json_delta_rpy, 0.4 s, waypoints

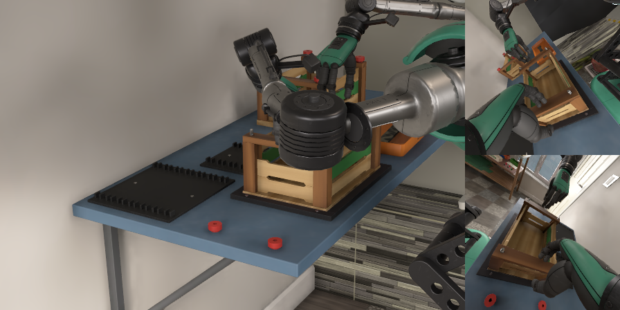R 444 -147 165, -4 0 -100, 22 97 -1, 45, tips 15 17 124, 23 76 125, 7 77 125, -10 41 62, -22 40 56. L 424 150 167, 0 0 -100, -12 99 0, 45, tips 15 -16 125, 24 -77 126, 6 -77 125, -10 -40 62, -21 -39 55. Base. Camera -284 1435 667, 51 -79 -35, -84 -54 -3

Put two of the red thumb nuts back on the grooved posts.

{"right": {"position": {"x": -49.0, "y": -53.4, "z": -6.5}, "rotation": {"roll": -0.2, "pitch": -1.4, "yaw": -34.2}, "thumb": {"thumb_x": 0.1, "thumb_y": -0.4, "thumb_z": 0.0}, "index": {"index_x": 0.0, "index_y": 0.1, "index_z": 0.0}, "middle": {"middle_x": 0.0, "middle_y": 0.2, "middle_z": 0.0}, "ring": {"ring_x": -0.1, "ring_y": -0.1, "ring_z": 1.0}, "little": {"little_x": 1.0, "little_y": -1.0, "little_z": 3.0}}, "left": {"position": {"x": -44.6, "y": 100.6, "z": 1.2}, "rotation": {"roll": 0.3, "pitch": -0.5, "yaw": 23.4}, "thumb": {"thumb_x": 0.1, "thumb_y": -0.2, "thumb_z": 0.0}, "index": {"index_x": 0.0, "index_y": -0.2, "index_z": 0.0}, "middle": {"middle_x": 0.0, "middle_y": -0.2, "middle_z": 0.0}, "ring": {"ring_x": 0.0, "ring_y": -0.3, "ring_z": 4.2}, "little": {"little_x": 0.3, "little_y": -0.2, "little_z": 2.3}}, "base": {"forward": -0.1, "left": 0.0, "turn_left": 0.0}}
